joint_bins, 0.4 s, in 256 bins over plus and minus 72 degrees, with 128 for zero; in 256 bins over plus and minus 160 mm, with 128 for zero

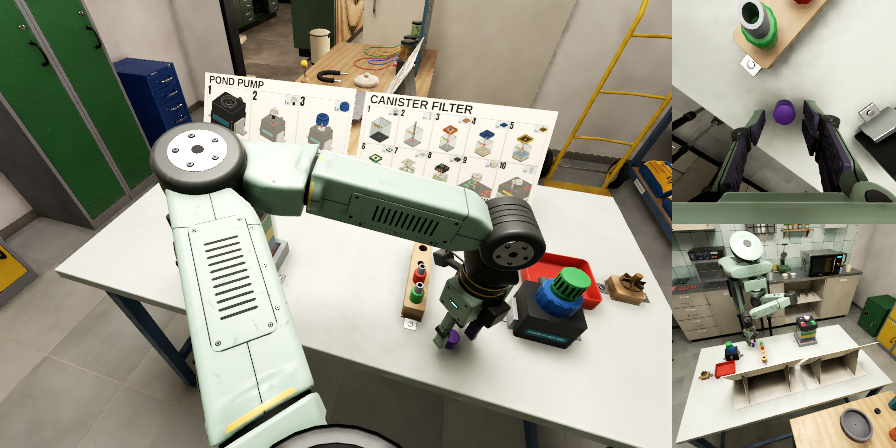R joints -31 107 89 133 77 79 -128, 510 -206 41, 0 0 -100, 46 -89 0, 48. Torso joints 604. Base. Head 0 44. Camera 238 0 559, 73 0 -69, 0 -100 0

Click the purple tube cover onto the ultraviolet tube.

129 127 131 128 131 127 127 102 128 128 128 128 128 128
